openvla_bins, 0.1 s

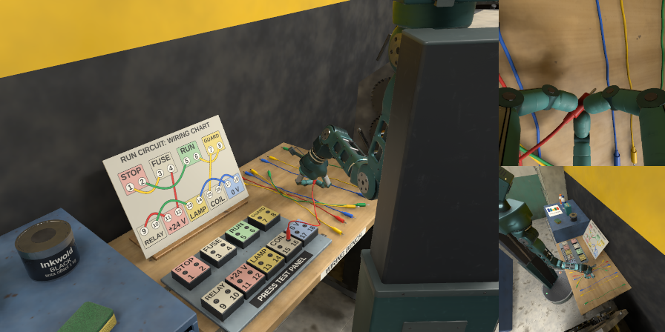R 231 56 1364, 17 52 84, 94 -34 2, 10, tips 0 -14 136, 10 6 134, -12 7 136. Base. Camera 757, -4 -87 -48

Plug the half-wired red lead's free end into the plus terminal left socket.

128 128 128 128 128 128 0 128 128 128 127 128 128 128 128 128 128 128 128
